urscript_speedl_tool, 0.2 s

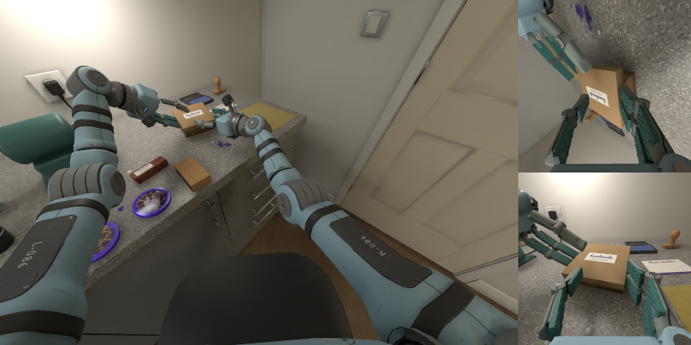R -182 311 563, -79 18 59, 61 6 79, 71. L -276 293 551, 44 64 63, -72 67 -18, 51. Camera 383, 0 72 69, 100 0 0

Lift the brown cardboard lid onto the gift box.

speedl(in_tool([-0.021, 0.001, 0.003, 0.00, 0.00, 0.00]), a=5) # right
rq_move(106) # right
speedl(in_tool([0.009, 0.017, 0.013, 0.00, 0.00, 0.00]), a=5) # left
rq_move(148) # left
